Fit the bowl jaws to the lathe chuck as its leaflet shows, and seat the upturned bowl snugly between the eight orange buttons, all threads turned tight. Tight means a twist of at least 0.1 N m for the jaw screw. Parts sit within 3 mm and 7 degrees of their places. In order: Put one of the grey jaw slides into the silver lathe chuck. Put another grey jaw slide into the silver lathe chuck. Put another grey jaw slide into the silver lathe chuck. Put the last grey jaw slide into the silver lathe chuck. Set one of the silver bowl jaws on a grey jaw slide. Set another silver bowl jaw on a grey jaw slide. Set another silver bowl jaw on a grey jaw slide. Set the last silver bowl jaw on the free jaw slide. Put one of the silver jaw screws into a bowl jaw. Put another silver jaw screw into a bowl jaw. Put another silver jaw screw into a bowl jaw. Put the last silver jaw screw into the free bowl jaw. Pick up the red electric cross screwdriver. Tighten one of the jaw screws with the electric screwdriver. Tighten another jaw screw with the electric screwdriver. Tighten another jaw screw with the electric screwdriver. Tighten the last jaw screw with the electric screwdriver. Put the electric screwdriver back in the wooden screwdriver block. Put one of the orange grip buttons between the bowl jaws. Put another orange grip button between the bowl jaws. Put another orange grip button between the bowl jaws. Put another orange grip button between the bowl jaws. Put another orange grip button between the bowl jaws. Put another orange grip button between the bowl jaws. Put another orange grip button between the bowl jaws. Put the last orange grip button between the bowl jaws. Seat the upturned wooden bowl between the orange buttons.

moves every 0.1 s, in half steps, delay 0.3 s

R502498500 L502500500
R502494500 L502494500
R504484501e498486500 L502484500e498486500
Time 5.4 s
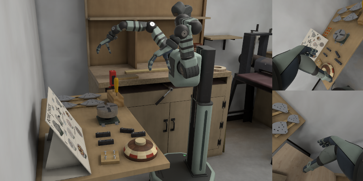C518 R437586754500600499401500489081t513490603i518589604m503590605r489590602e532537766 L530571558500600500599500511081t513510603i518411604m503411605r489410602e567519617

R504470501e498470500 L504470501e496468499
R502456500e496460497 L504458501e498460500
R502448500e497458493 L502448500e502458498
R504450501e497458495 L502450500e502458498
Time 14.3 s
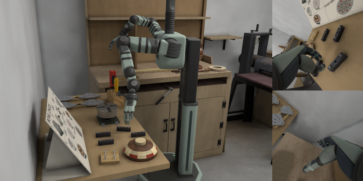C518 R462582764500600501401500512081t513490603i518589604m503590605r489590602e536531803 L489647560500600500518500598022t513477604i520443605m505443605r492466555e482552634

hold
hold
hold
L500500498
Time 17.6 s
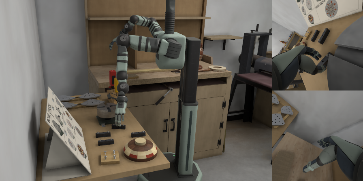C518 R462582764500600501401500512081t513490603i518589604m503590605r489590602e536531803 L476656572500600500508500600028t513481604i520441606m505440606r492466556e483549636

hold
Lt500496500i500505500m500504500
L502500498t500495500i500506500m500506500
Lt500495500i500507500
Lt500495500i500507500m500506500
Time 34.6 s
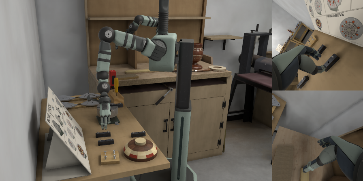C518 R473581769500600500407500536081t513490603i518589604m503590605r489590602e554531788 L458649549500600500481500598029t513481605i520440605m505440606r492466555e461538599

L500524500
L502516498
L502508500
hold
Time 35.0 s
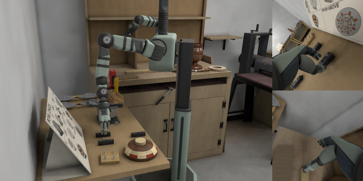C518 R472581769500600500407500536081t513490603i518589604m503590605r489590602e554531788 L457656549500600500479500598029t513481605i520440605m505440606r492466555e459544598

hold
Lt500498500i500501500m500503499
Lt500495500i500504500m500506499
Lt500495500
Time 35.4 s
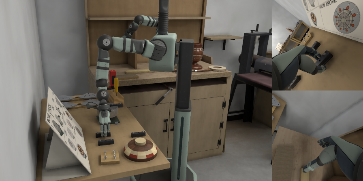C518 R473581769500600500407500536081t513490603i518589604m503590605r489590602e554531788 L457658549500600500479500598029t513481605i520440605m505440606r492466555e459546598

Lt500495500i500504500m500505500
Lt500496500i500504500m500504500
Lt500496500i500504500m500504500
Lt500496500i500504500m500499500
Lt500495500i500504500
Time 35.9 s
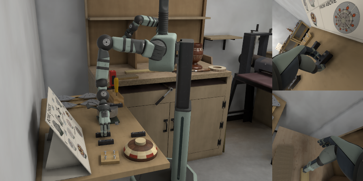C518 R473581769500600500407500536081t513490603i518589604m503590605r489590602e554531788 L457658549500600500479500598019t513476605i520444605m505446605r492466555e459546598

Lt500498499i499500500m500501499
Lt500493498i499503499m500505499r500500499
Lt501487495i499506497m500508497r500500498
Lt502483494i499509497m500509497
Lr500500498
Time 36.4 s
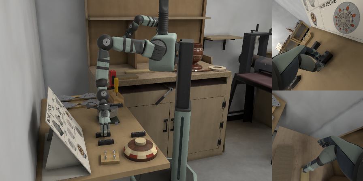C518 R473582769500600500407500536081t513490603i518589604m503590605r489590602e554531788 L457658549500600500479500598014t513473605i520447606m505446605r492466555e459546598

Lr500500498
Lr500500498
Lr500500498
Lr500500498
hold
L502494498r500500498
L502490498
L502482500
L502474502500502500500r500499499
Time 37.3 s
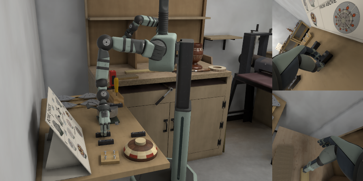C518 R473581769500600500407500536081t513490603i518589604m503590605r489590602e554531788 L457658549500600500479500598011t513472604i520448605m505448605r492466550e459546598

L495468505500512498500
L488466510500524498500
L480468516500536500500
L473472521500548500500t501484494r500499499
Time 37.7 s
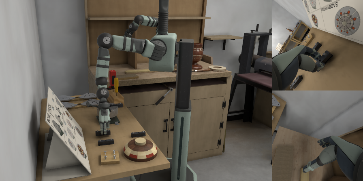C518 R472581769500600500407500536081t513490603i518589604m503590605r489590602e554531788 L457655549500600500480500598011t513472604i520448605m505448605r492466549e460543598

L468478528500558500500
L465480534500564498500
L466480538500564498500
L467478542500564500500
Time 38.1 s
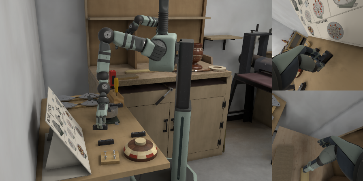C518 R473581769500600500407500536081t513490603i518589604m503590605r489590602e554531788 L451648553501600500513500599011t513472604i520448605m505448605r492465548e461535603

L471480543500566500500e508478512
L472480545500566500500
L473480550500566500500
L475480552500566500500
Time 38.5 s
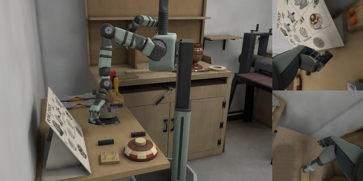C518 R472582769500600500407500536081t513490603i518589604m503590605r489590602e554531788 L443644562501600499559500581011t513472604i520448605m505448605r492464547e462530606

L479480553500566498500
L483480554500564498500
L487480554500566500500
L488482557500568500500
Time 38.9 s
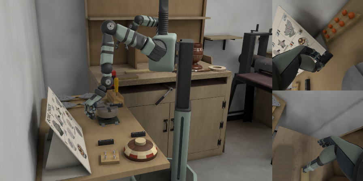C518 R473581769500600500407500536081t513490603i518589604m503590605r489590602e554531788 L438640572500600497588501547011t513472604i520448605m505448605r492464547e464527605

L493482556500566500500
L497484556500566500500
L499488557500566500500
L503490556500566500500
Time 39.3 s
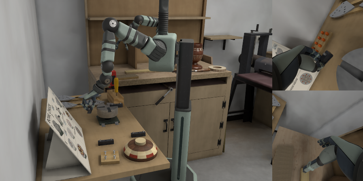C518 R473581769500600500407500536081t513490603i518589604m503590605r489590602e554531788 L434636584499600496600501498011t513471604i520448605m505448605r492464547e467523601

L508490553500566500500
L508490551500566500500e491510513
L510492549500566500500e489514516
L515494546502564500500t501485495m499509496e489514516
